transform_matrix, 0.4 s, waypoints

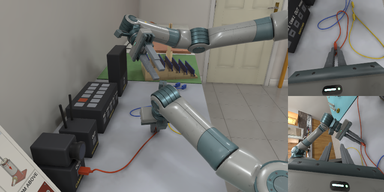R 652 36 231, -52 69 -51, 42 -31 -85, 36. L 654 82 20, 16 -59 -79, -97 -26 0, 11. Base. Camera 599 839 533, 11 -89 -44, -99 -13 0
right matrix: 0.746 0.422 -0.515 0.652 0.653 -0.308 0.692 0.036 0.133 -0.853 -0.505 0.231; gripper: 0.036
left matrix: 0.205 -0.966 0.157 0.654 -0.762 -0.258 -0.594 0.082 0.614 0.002 -0.789 0.020; gripper: 0.011
base: 0.000 0.000 0.000

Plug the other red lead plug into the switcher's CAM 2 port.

right matrix: 0.746 0.422 -0.515 0.649 0.653 -0.308 0.692 0.040 0.133 -0.852 -0.506 0.229
left matrix: 0.153 -0.973 0.171 0.647 -0.756 -0.226 -0.614 0.092 0.636 -0.035 -0.771 0.070; gripper: 0.000
